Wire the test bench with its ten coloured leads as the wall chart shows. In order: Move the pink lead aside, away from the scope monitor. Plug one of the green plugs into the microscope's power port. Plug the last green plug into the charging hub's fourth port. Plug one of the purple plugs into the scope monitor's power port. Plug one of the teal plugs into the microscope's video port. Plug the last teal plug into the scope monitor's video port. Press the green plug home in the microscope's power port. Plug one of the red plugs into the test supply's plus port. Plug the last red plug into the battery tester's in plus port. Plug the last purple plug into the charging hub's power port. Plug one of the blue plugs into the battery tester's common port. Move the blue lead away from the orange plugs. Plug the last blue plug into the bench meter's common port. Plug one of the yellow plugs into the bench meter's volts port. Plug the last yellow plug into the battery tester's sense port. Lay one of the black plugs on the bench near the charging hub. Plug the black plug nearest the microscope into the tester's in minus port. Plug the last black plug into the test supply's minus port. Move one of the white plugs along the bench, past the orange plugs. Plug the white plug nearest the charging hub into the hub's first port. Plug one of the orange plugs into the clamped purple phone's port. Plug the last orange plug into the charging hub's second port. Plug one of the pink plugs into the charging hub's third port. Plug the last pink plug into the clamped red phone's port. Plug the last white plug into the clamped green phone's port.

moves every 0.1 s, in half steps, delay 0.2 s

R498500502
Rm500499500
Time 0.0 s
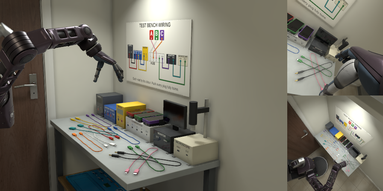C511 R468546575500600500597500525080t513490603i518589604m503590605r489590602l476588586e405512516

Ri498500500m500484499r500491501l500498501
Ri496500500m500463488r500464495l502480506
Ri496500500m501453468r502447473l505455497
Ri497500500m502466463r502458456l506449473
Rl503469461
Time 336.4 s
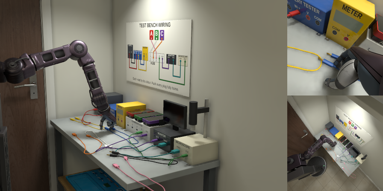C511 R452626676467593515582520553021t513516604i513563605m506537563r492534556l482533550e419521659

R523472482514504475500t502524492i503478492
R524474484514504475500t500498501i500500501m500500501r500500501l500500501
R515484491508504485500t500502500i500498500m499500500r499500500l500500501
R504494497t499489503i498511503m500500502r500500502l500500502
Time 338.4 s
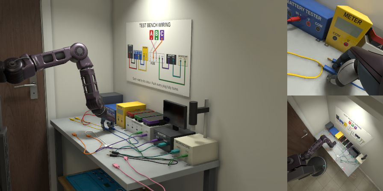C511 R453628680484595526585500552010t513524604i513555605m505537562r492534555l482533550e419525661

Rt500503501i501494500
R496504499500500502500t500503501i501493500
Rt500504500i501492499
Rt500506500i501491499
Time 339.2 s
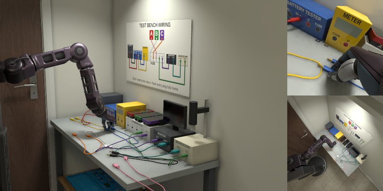C511 R453627680484595527585500552001t513530605i513549607m505537562r492534555l482533550e419525661

Ri501488495m500500497l501500498
Rm500500497r500500498l500500498
Rr500500498l500500498
hold
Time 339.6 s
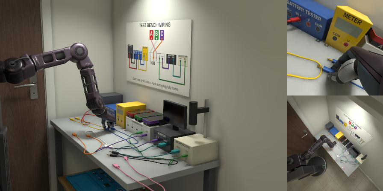C511 R453628680484595527585500553000t513529604i513548606m505537559r492534553l483533548e419525661

R497500496t502516495i503485494m500500497r500500498l500500498
R497486492t502519493i503482492r500500498e499488496
R496466487i503481492r500500498l500501498
R495444483t502513496i500486494m500501498r500501498
R492428477t505508498i497490496l500501499
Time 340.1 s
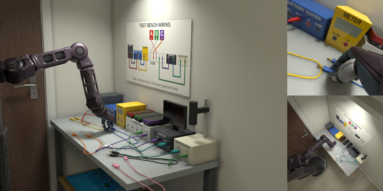C511 R453627679484595527585500552000t512530604i516548606m505537555r492534550l482533545e419524661

R490414477500506500500t507509498l500501499
R488410480500512500500t506512496i501488495r499501499e457428507
R487434492498522502500t503515495i502487495
R485466507498532502500t501517494i502485494
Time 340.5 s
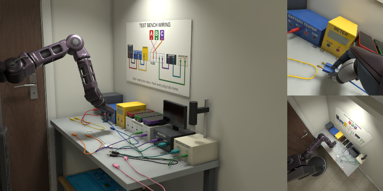C511 R452613675484595527586500551001t513529605i514548606m505538553r492535548l482534544e413513663

R485488519498538502500t500514495i502487495r500501499
R486496523498538502500t500509497i502491497
R484498523499536504500t500510497i502490497r500501500
R483496521499536504500t500509497i501491497
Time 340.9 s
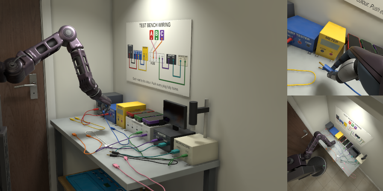C511 R449604675489595529595501532001t515530605i513548606m505538553r491535547l482535543e404504667

R483496521499538504500i501490497
R485498521498538502500
R485498521500538502500
R486498523500538502500
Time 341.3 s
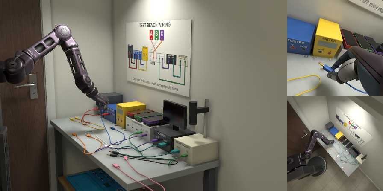C511 R447603680494595530600504506001t514530605i513548606m505538553r491536547l482535543e396503674

R484496523501536504500
R483496521499536504500
R485496521499538504500t501511497i502488496
R485498521501538504500t501509497i502490496
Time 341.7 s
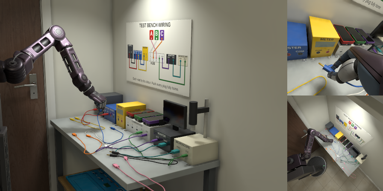C511 R444603685501595531598506479001t514530605i513549606m505538553r491536547l482535543e386504680

R485498521500538502500t501511497i502488496
R485498521500536502500t501513495i502487495
R483496521500536502500t501515494i502485494
R485496521503538504500t501513495i502487495
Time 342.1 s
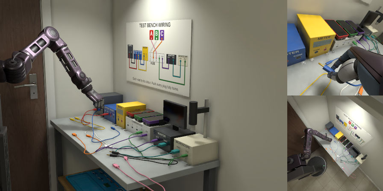C511 R441602689507595530588509453001t514529605i513548606m505538553r491536547l482535543e376506686

R486496523503538504500t501514495i503485494
R485498521503536504500t501516494i503483493e469528519
R486498523502536502500t501518493i503481492e469532519
R486502523502536502500t502518493
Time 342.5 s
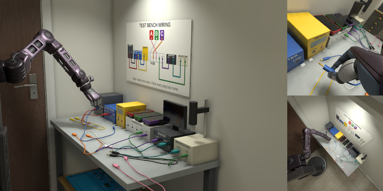C511 R439602694513595529572511432001t514530604i513548606m505538553r491536547l482535543e369510689

R496524525500534502500t502516494i503483493
R507552527500530502500t504517494i500481492
R518572523502518502500t505515495i496483493
R523574516t509515494i496482491
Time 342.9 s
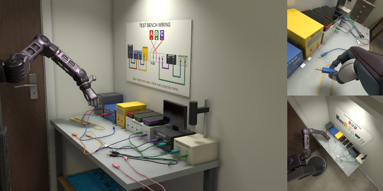C511 R437604699518595526552513416000t511531604i520547606m505538553r491536547l482535543e364518693

R515546508t510517493
R504516501
Rt508516494i503485494
R497498496t502511497i501491497
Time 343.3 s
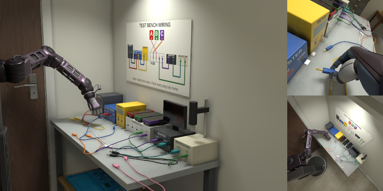C511 R441618703520595525545514412000t511530604i513547606m505538553r491536547l482535543e369531696

Rt499509497i501492497
Rt498509497
hold
Rt499509497
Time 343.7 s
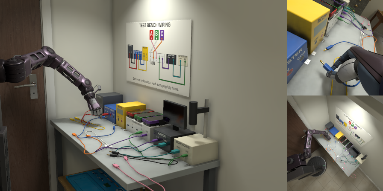C511 R441618703520595525545514412001t517530605i513548606m505538553r491536547l482535543e370531696

hold
R504498501500494500500
R513502506500484500500
R520504509502474498500
